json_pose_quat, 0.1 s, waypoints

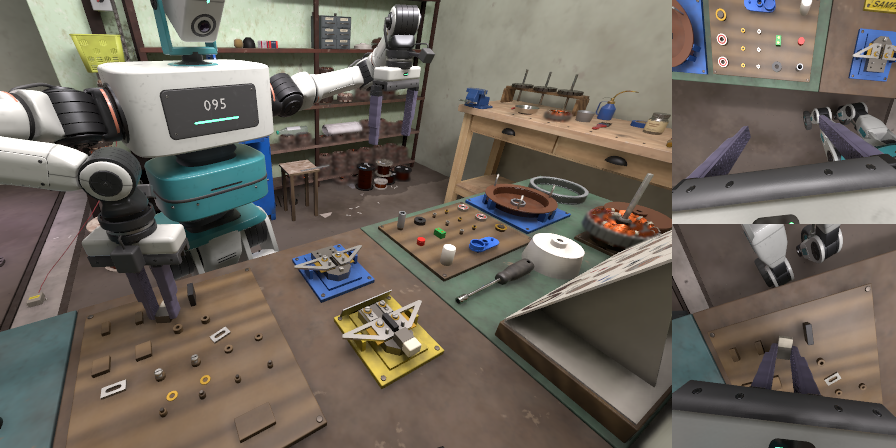R 341 -236 20, 0 0 -100, 61 79 0, 24. L 315 401 219, 0 0 -100, 0 -100 0, 128. Base. Camera 832 -282 444, -62 59 -52, 68 74 2
{"right": {"position": [0.341, -0.236, 0.020], "rotation": [0.001, -0.324, -0.946, -0.002], "gripper": 0.024}, "left": {"position": [0.315, 0.401, 0.219], "rotation": [0.000, 1.000, 0.000, 0.000], "gripper": 0.128}, "base": [0.000, 0.000, 0.000]}

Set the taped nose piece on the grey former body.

{"right": {"position": [0.341, -0.236, 0.040], "rotation": [0.000, -0.318, -0.948, -0.001], "gripper": 0.000}, "left": {"position": [0.316, 0.401, 0.218]}, "base": [-0.001, 0.000, 0.000]}
